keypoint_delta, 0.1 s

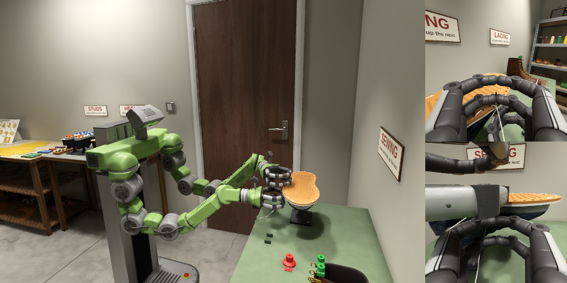R 271 499 970, 96 0 -27, -27 0 -96, 0, tips 18 -6 130, 18 6 131, -18 5 131, -18 -6 131. L 268 419 967, 30 0 -95, -95 0 -30, 0, tips 18 7 130, 18 -5 130, -18 -6 131, -18 6 131. Base. Camera 1444, -1 24 97, 100 5 0

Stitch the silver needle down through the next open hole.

R500500500t500503498i500494497m500493496r500507496 L500500500495500498506500501t500506501i500493501m500495499r500506499
